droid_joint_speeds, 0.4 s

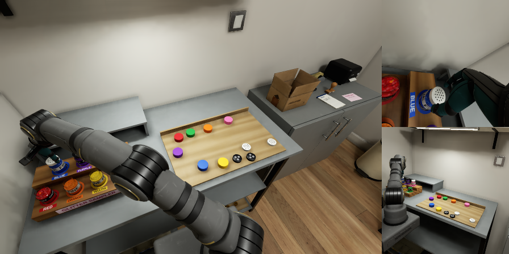R joints -45 48 -4 49 6 46 -4, 517 442 987, 0 0 -100, 72 70 0, 30, tips 13 10 105, 13 69 106, 5 36 62. Torso joints 511. Base. Camera 15 129 1485, 65 -27 -71, -38 -93 0

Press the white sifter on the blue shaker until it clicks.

[-0.02, -0.37, 0.00, 0.62, -0.01, -0.25, -0.02, 0.62, 0.000, 0.000, 0.000, 0.000, 0.000, 0.000, 0.000, 0.000, 0.000, 0.000, 0.000, 0.000, 0.000]
